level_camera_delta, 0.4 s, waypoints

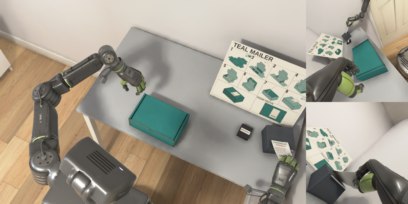R 570 1212 395, 56 44 70, 5 -86 50, 0, tips 15 41 123, 21 53 125, 5 52 125, -12 47 121, -27 50 110. L -76 1179 701, -1 100 -1, -95 0 31, 35, tips 15 -22 124, 21 -72 125, 4 -72 125, -12 -74 122, -28 -75 109. Base. Camera 2136, 1 88 48, 100 -1 0

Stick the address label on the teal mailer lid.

R482438461500500500501t501507498i500495498m500496498r500500500l500500500 L500500499500500500501t500500500i500500500m500500500r500500500l500500500 B500500500
